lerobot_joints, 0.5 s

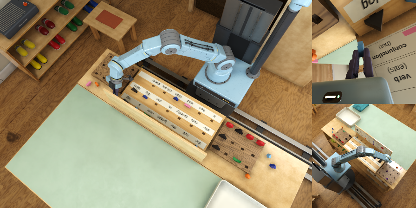R joints 43 45 -8 81 30 55 -78, 563 -420 76, 49 10 -86, 17 96 21, 11. Torso joints 391. Base. Camera 863 173 1342, -27 -26 -93, -57 82 -6
{"j1.pos": 42.7, "j2.pos": 45.4, "j3.pos": -7.6, "j4.pos": 80.6, "j5.pos": 30.3, "j6.pos": 54.5, "j7.pos": -78.2, "grip.pos": 15, "t1.pos": 390.6, "forward.pos": 0.0, "left.pos": 0.0, "turn_left.pos": 0.0}

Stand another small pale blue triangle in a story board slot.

{"j1.pos": 16.3, "j2.pos": 35.0, "j3.pos": -29.3, "j4.pos": 102.9, "j5.pos": 30.2, "j6.pos": 37.4, "j7.pos": -35.0, "grip.pos": 0, "t1.pos": 390.5, "forward.pos": 0.0, "left.pos": -0.2, "turn_left.pos": 0.0}
